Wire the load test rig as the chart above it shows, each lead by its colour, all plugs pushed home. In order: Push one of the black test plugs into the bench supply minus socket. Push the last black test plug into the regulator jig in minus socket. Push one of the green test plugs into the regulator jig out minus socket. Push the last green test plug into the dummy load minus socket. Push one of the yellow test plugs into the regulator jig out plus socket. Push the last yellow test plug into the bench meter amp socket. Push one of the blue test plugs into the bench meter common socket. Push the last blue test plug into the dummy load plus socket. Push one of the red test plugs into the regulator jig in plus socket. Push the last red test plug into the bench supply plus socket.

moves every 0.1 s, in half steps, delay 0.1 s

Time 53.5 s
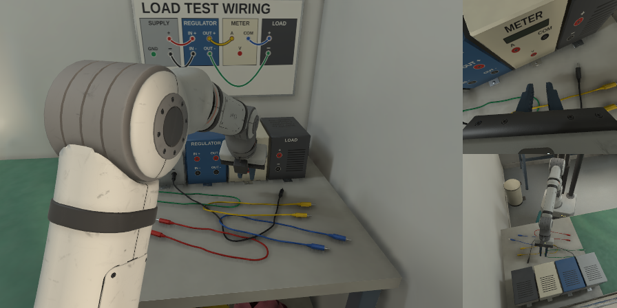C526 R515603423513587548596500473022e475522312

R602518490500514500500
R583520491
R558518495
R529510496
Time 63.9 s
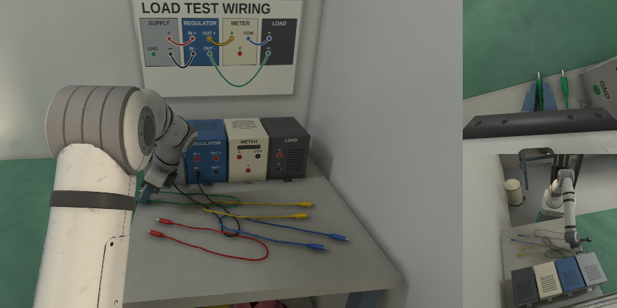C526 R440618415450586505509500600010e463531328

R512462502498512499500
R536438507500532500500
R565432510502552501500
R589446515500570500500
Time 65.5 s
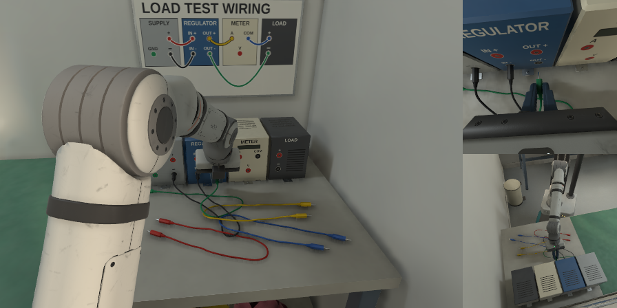C526 R491610428495587550600500510010e472524316

hold
R500500500
R500500504
R500500511
R500502517
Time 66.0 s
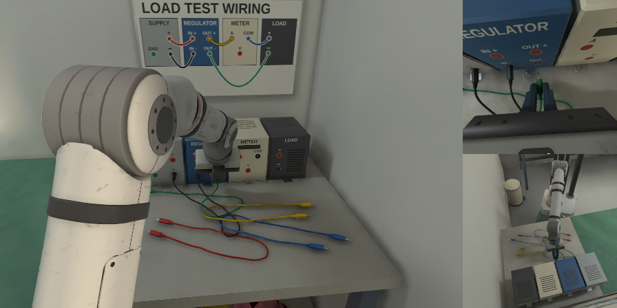C526 R491610428495587550600500509010e472524316

R499500519
R498500521
R498500523
R496500526
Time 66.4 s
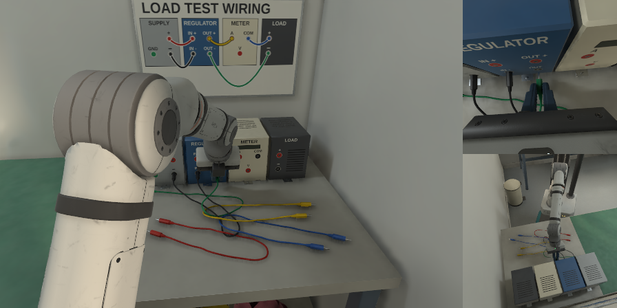C526 R491610432495587550600500509010e472526319

R495498528
R497498529
R498500527
R498500523
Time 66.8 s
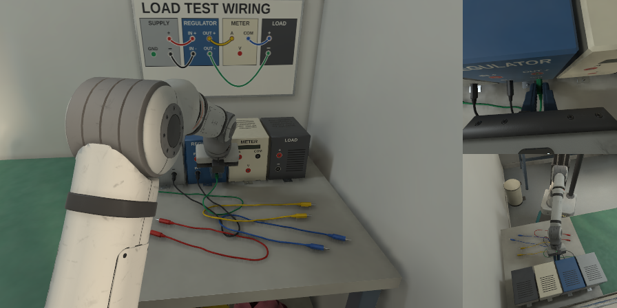C526 R490610436495587549600500510010e473528323

hold
R498500523
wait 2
R498500510
R501500498
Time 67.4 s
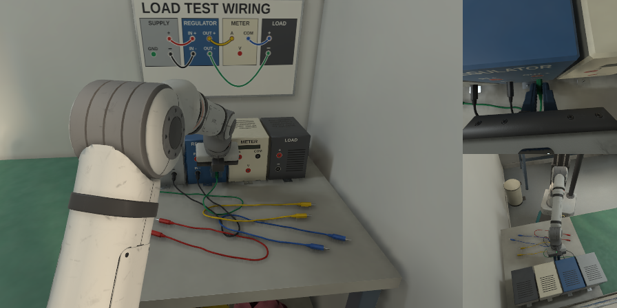C526 R490610436495588547600500510010e473529324

R501500496
hold
hold
R501500496500500500512
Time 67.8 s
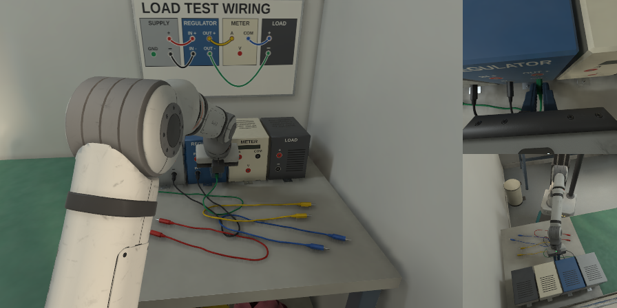C526 R490610436495587550600500510010e473528322

hold
hold
hold
hold
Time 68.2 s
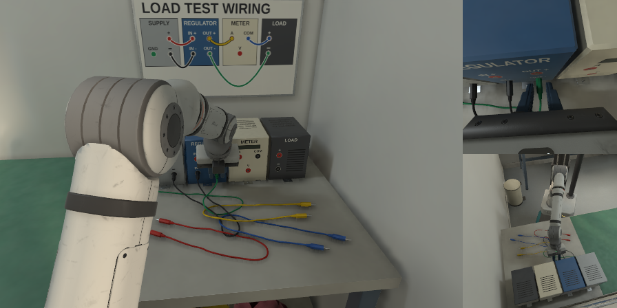C526 R490610436495586550600500510022e473528322

hold
R497480486500496500500
R492460471500488500504
R475444449500468500500
R452448436498444499520
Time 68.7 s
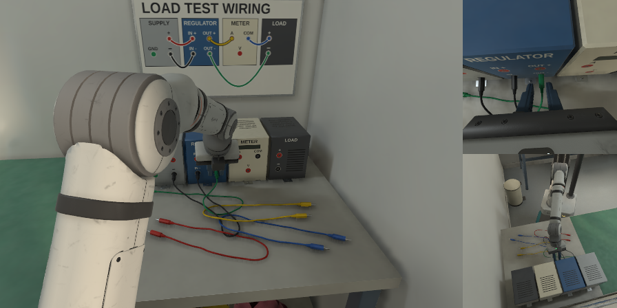C526 R489605432492586550599500515022e472526319

R429462434498428499500
R416476440500420500528
R407494451499418502500
R402502460499416502528
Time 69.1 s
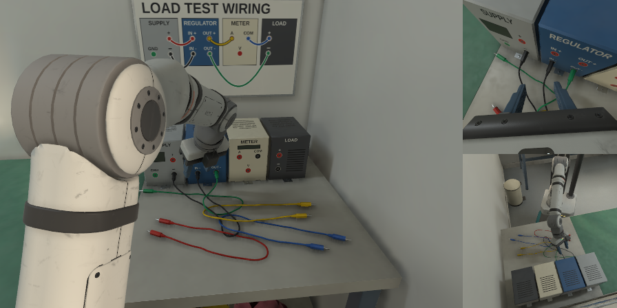C526 R475598420470587540580499560055e470521310

R396514470497416501500
R394522480498418499519
R402530494500428500500
R412536507499438502500
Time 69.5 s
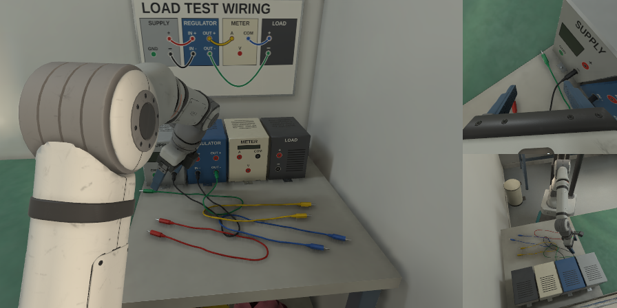C526 R455601414454587517535500594087e468523315

R438538517499460502500
R462536522499478502500
R486520514
R496508505
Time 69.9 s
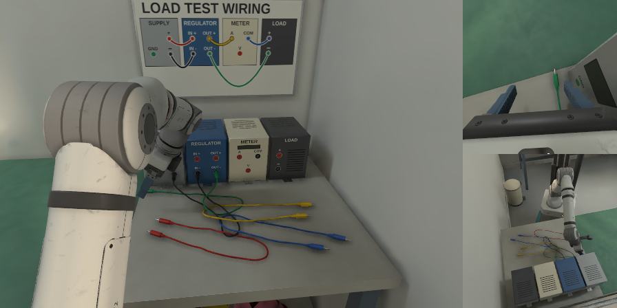C526 R443608417450587505510500600087e465530326

R500500500
hold
hold
R495512502
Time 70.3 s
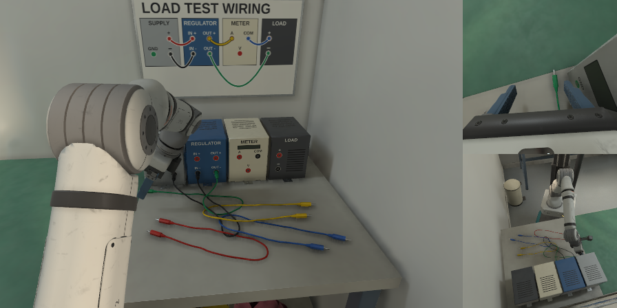C526 R443608418450586505510500599087e464530327

R489526502
R486540503500498500500
R489542502
R491536501
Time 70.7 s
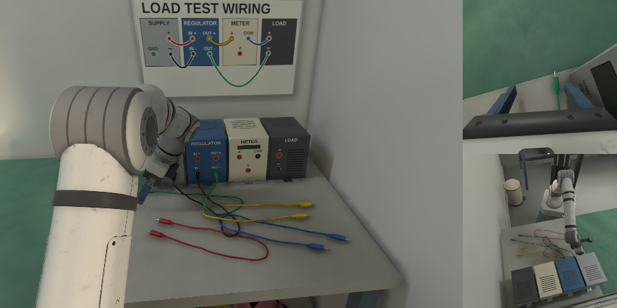C526 R441614418450586504509500600087e464532329

R494526500
R498512499
hold
hold
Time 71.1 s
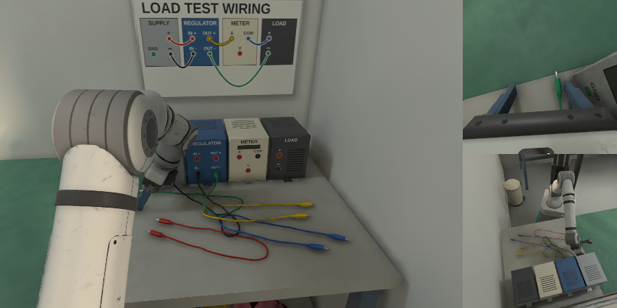C526 R440618419450586505509500600087e463533330

R501504498498500499460
R501504498498500499460
R500504500498500499460
hold
R501504498498500499460
R501504496498500499460
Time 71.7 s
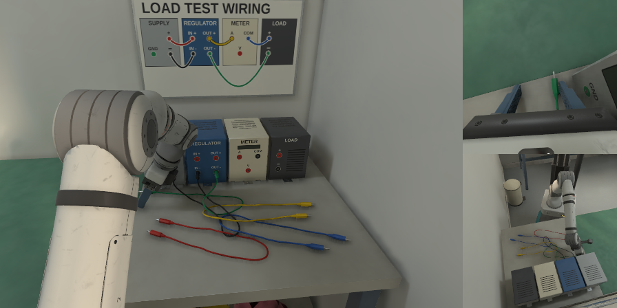C526 R440618419450586505509500600064e463533330

R501504496500500500460
R499504497500500500460
R500504500498500499460
R499504504498500499467
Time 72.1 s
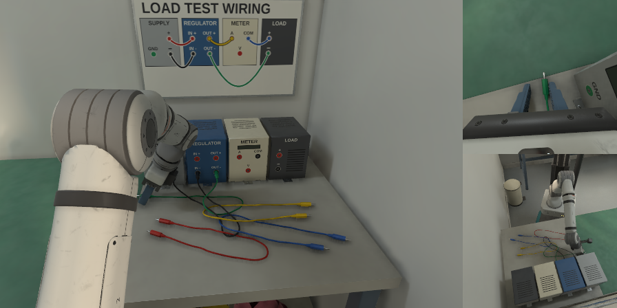C526 R440618418450587505509500600028e463533330

R500504500
R500504496500500500500
hold
hold
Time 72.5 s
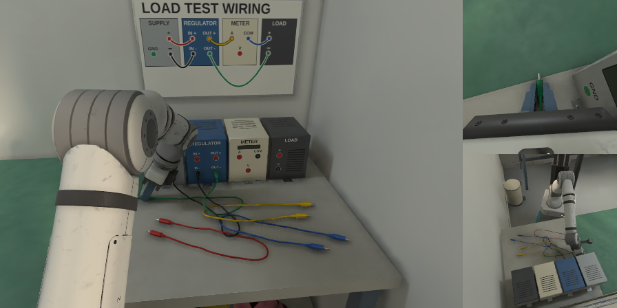C526 R440618419450587505509499600010e463533330

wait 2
R504482495498502499500
R514460492498508499500
R540436492500522500500
R568432492500536500500
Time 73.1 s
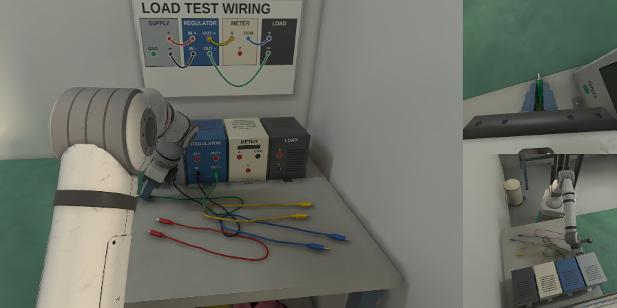C526 R441615418451587505511500599010e464531328

R597442494500548500500
R615456497500558500500
R628474502500564500500
R632484508501568498500
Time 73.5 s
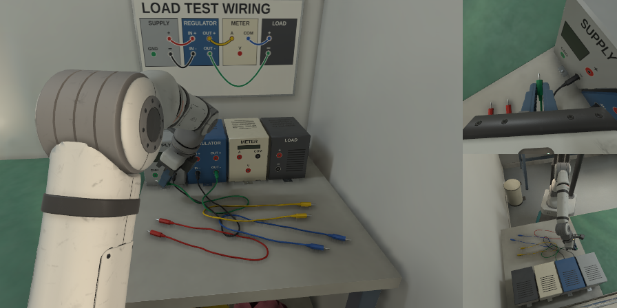C526 R458603417454587520541500591010e469525318

R632494513501572498500
R634500513501572498500
R635504518500572500500
R635508522500570500500
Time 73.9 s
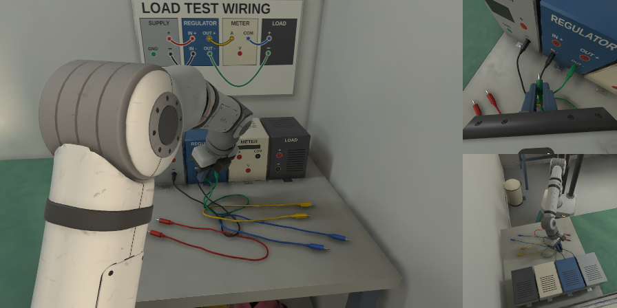C526 R485601418469587540579500561010e475522312

R634510526501564498500
R631512527501556498500
R626516529501542498500
R620520534500526500500
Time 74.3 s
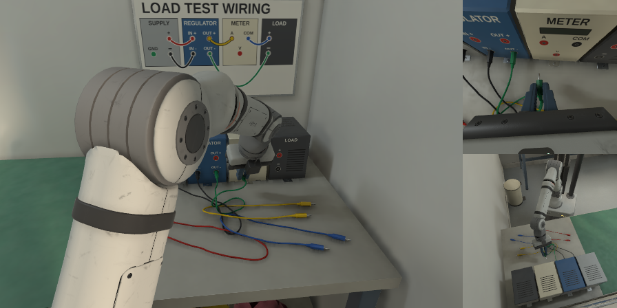C526 R512603423489587549598500521010e481525314

R605520534
R585522535
R561520532501500498500
R539516528
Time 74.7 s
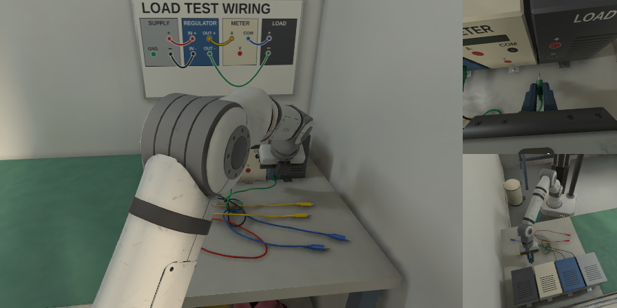C526 R533607430495587549600501509010e491534323

R519510516
hold
hold
hold
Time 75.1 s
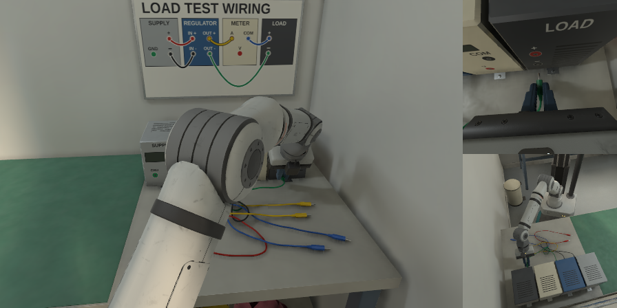C526 R539610433495587550600500509010e495538327

hold
R500500506
R498498512
R497500518
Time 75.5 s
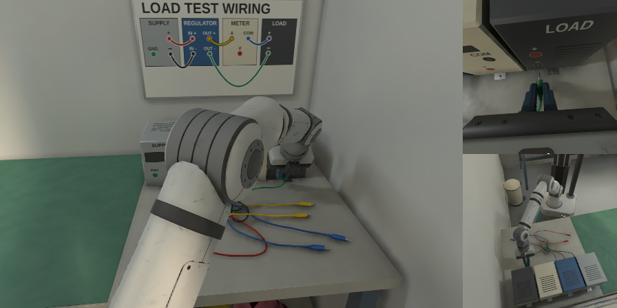C526 R539610434495587550600500509010e495538327

R497500520
R498500523
R497498525
R499500525
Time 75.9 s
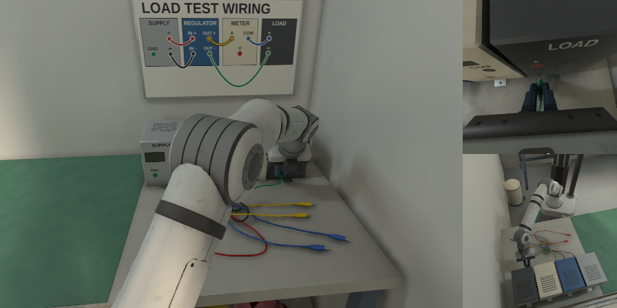C526 R538610438495587550600500509010e495541330

R495500528
R496500526
R497500529
R498500523
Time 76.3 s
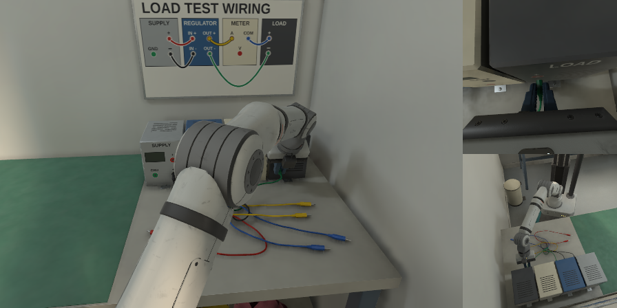C526 R538609441495588548600500509010e496544333

hold
hold
R498500510
R499500497
R500500496
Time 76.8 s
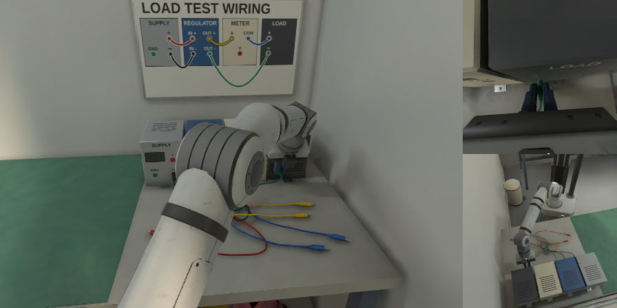C526 R538609441495588548600500510010e496545334

hold
hold
R500500496500500500511
hold
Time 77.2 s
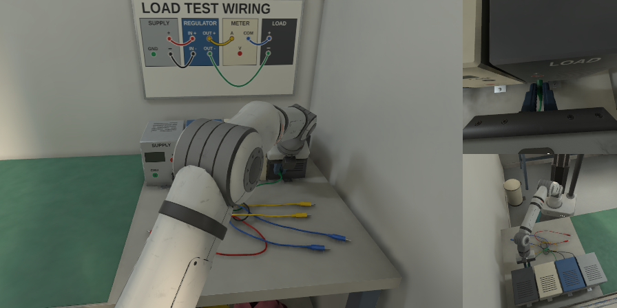C526 R538610441495587550600500509010e496543332

hold
hold
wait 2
R502480490500504500500
R503462480500510500500
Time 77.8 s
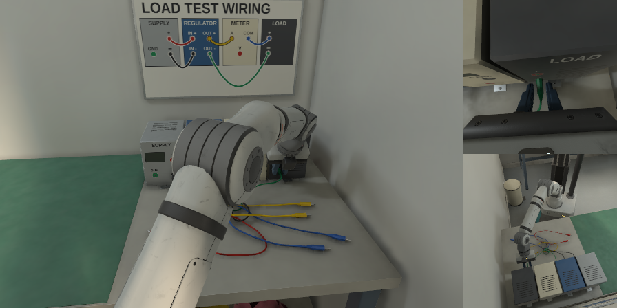C526 R538610440496587550600500509021e495543332

R503448465500530500500
R505450455500550500500
R505458442500566500500
R509470433500574500503
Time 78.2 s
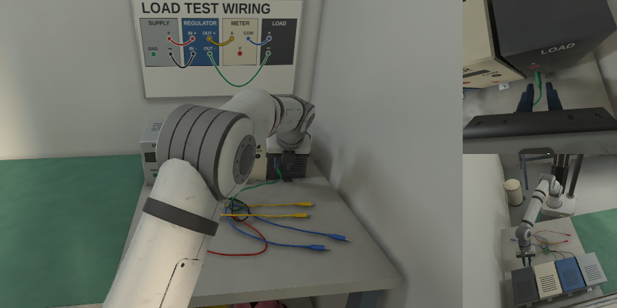C526 R539601434505587550600500490021e491535325

R508488430500576500500
R507498432500576500500
R508508435500576500500
R508516435500576500500
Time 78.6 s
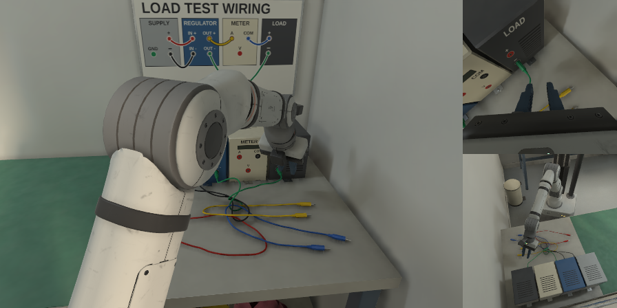C526 R540598421529586541582500442024e483526316

R508522435500576500500
R508526435500574500500
R509526439500568500500
R508528445500560500500
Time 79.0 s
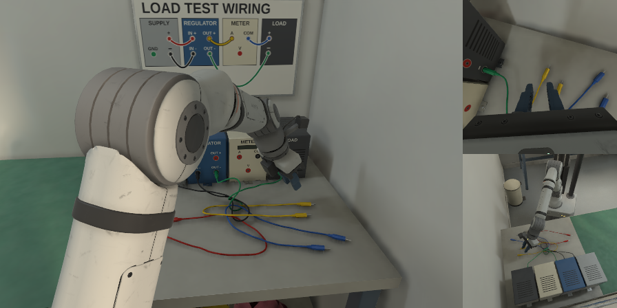C526 R542602408546586522542500409024e480524314

R506528457499546502500
R503526469499534502500
R503516482500520500500
hold
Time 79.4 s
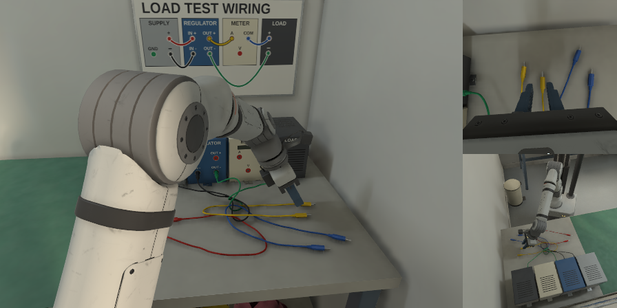C526 R543607399550587505510500400024e480525315

hold
hold
R502514501497502501500
R504530501499506502500
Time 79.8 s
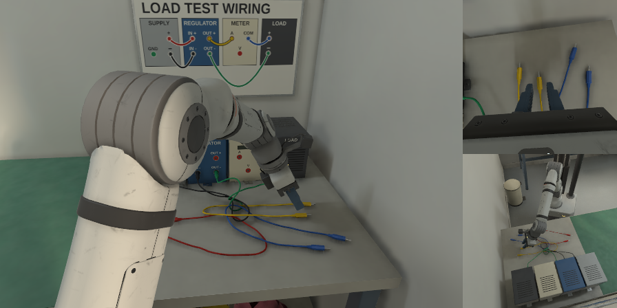C526 R543608398550586503506500400024e480525316

R507544503500506500500
R510544502500504500500
R508538501500502500500
R506526500
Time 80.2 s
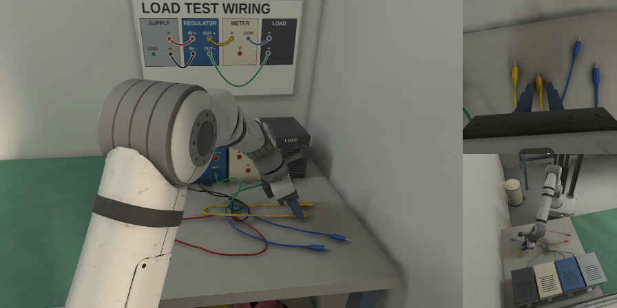C526 R545617398550587501503500400024e482528319

R501512498
R501506498500500500476
hold
hold
